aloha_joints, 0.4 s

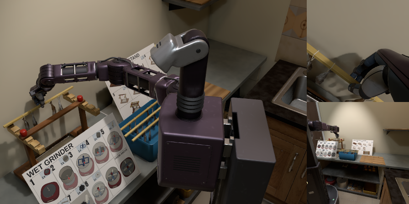R joints 79 43 -80 60 52 -65 55, 660 -349 282, 0 0 -100, 85 -52 0, 6, tips 12 29 104, 20 47 105, 6 47 105, -9 36 47, -18 35 43. Torso joints 802. Base. Camera 58 624 1079, 11 -79 -60, -99 -14 1
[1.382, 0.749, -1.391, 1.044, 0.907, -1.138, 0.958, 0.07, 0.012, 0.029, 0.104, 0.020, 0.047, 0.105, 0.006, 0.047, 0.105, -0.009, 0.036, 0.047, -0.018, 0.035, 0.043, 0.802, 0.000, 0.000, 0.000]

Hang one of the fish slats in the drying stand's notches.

[1.373, 0.725, -1.387, 0.983, 0.916, -1.104, 0.921, 0.00, 0.014, 0.040, 0.101, 0.019, 0.041, 0.103, 0.005, 0.042, 0.103, -0.009, 0.035, 0.047, -0.018, 0.035, 0.043, 0.802, 0.000, 0.000, 0.000]
